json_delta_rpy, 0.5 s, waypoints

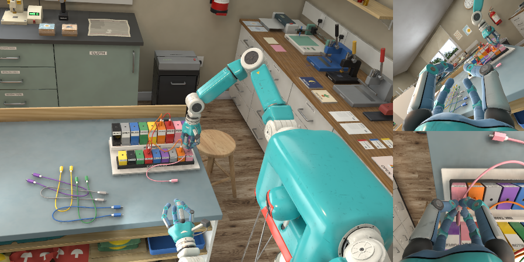R 261 -581 95, 0 3 -100, 72 -69 -2, 5, tips 0 -9 121, 9 0 122, 0 10 122, -9 0 122. L 413 -148 184, 7 -96 26, -100 -8 0, 30, tips 0 22 124, 22 0 123, 0 -22 123, -22 0 123. Base. Camera 670 744 1123, -26 -79 -56, -97 23 12

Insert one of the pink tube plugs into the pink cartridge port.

{"right": {"position": {"x": -3.8, "y": -1.8, "z": -16.8}, "rotation": {"roll": 0.4, "pitch": 1.1, "yaw": 0.1}, "grip": 0.00, "thumb": {"thumb_x": 1.0, "thumb_y": 30.7, "thumb_z": -28.7}, "index": {"index_x": -42.7, "index_y": 0.0, "index_z": -50.8}, "middle": {"middle_x": 1.0, "middle_y": -41.0, "middle_z": -47.9}, "ring": {"ring_x": 40.9, "ring_y": 0.0, "ring_z": -47.8}}, "left": {"position": {"x": 0.3, "y": -0.7, "z": -0.1}, "rotation": {"roll": -0.3, "pitch": -0.1, "yaw": -0.2}, "thumb": {"thumb_x": 0.0, "thumb_y": -0.3, "thumb_z": 0.1}, "index": {"index_x": 0.2, "index_y": 0.0, "index_z": 0.3}, "middle": {"middle_x": 0.0, "middle_y": -0.5, "middle_z": 0.0}, "ring": {"ring_x": 0.3, "ring_y": 0.0, "ring_z": 0.0}}, "base": {"forward": -0.7, "left": 0.1, "turn_left": -0.1}}
